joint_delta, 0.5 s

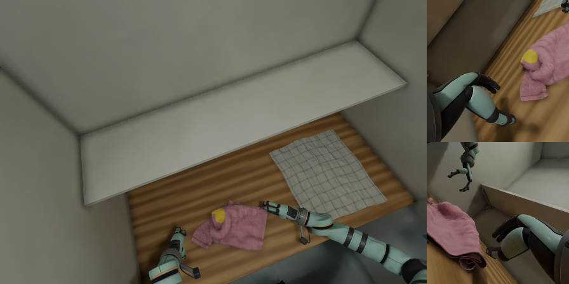R joints 12 44 -30 98 -4 15 37, 500 -176 62, 63 51 -59, 45 37 81, 21, tips 13 23 104, 18 56 106, 3 56 105. L joints 76 65 -79 110 70 -59 70, 522 166 133, 0 0 -100, -93 37 0, 59, tips 13 -4 105, 18 -75 105, 4 -75 105. Torso joints 279. Base. Camera 333 36 1003, 50 -15 -85, -45 -88 -11

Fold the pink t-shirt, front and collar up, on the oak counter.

R473487515624558258557512t500494500i500506500m500506500 L490479496473500535438477t500489500i500513500m500514500
